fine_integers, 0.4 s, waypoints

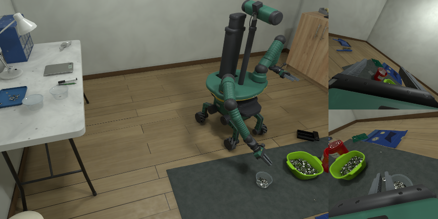R 638 -202 194, 69 37 -62, 47 -89 -1, 13. L 223 510 532, 99 8 -11, 11 -94 32, 110. Base. Camera 1292 -1529 1626, -70 40 -59, 50 86 0
63780,-20231,19380,-25750,-6300,-12387,1343,22315,50970,53180,21746,4515,19729,11000,0,0,0

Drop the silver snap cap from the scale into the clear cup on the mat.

63421,-25329,13425,-26381,-5210,-12568,1154,22306,50992,53195,21738,4513,19750,11000,0,22,0
